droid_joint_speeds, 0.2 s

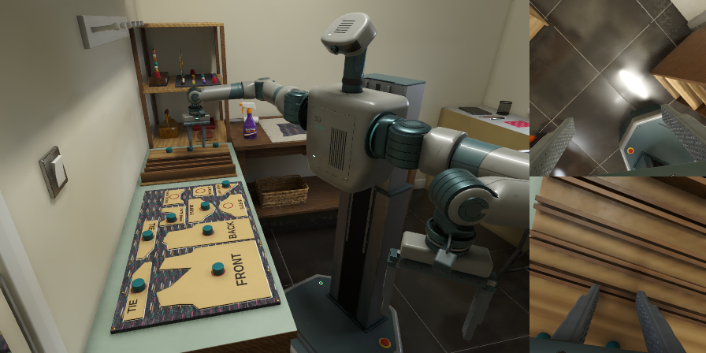R joints 95 109 -97 90 86 -84 -100, 278 -810 89, 3 -6 -100, 99 -16 4, 54. L joints 87 99 -77 132 -83 97 -112, 334 511 174, 0 0 -100, 57 -82 0, 128. Torso joints 663. Base. Camera 811 724 679, -47 -77 -44, -85 53 -1

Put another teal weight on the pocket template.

[-0.08, -0.23, -0.05, -0.67, -0.32, 0.27, -0.50, 0.58, 0.00, 0.00, 0.00, 0.00, 0.00, 0.00, 0.00, 0.00, -0.002, 0.000, 0.000, 0.00]
